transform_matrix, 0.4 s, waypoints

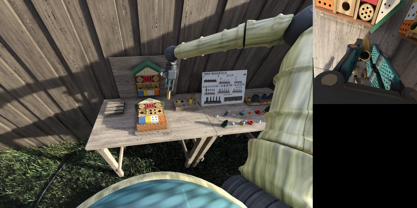R 733 -287 243, 0 -1 -100, 99 -15 0, 21. Base. Camera 131 -24 668, 72 -20 -67, -27 -96 0
matrix: 0.153 0.988 0.003 0.733 0.988 -0.153 -0.009 -0.287 -0.009 0.005 -1.000 0.243; gripper: 0.021
base: 0.000 0.000 0.000

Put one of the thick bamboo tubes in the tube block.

matrix: 0.153 0.988 0.002 0.696 0.988 -0.153 -0.003 -0.139 -0.003 0.003 -1.000 0.243; gripper: 0.000
